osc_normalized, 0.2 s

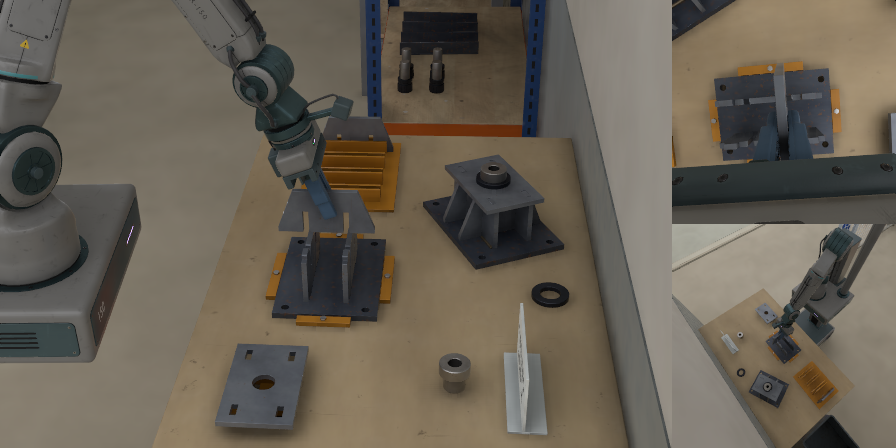R 483 95 145, 36 -2 -93, -7 -100 0, 8. Base. Camera 564 -1231 935, -5 85 -53, 100 3 -4

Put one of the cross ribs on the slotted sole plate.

[0.002, -0.024, -0.058, 0.000, 0.000, 0.000, 1.00, 0.000, 0.000, 0.000]
